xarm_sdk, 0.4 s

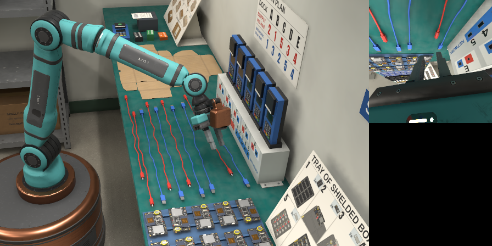R 719 -428 112, 26 -55 -79, 90 43 0, 27. Base. Camera 306 -1656 1098, 19 80 -57, 98 -21 3
arm.set_servo_cartesian([718.6, -428.4, 112.0, 179.7, 37.4, 115.0])
arm.set_gripper_position(209)
base.move(0.0, 0.0, 0.0)

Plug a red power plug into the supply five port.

arm.set_servo_cartesian([749.0, -439.1, 76.2, 180.3, 45.0, 102.2])
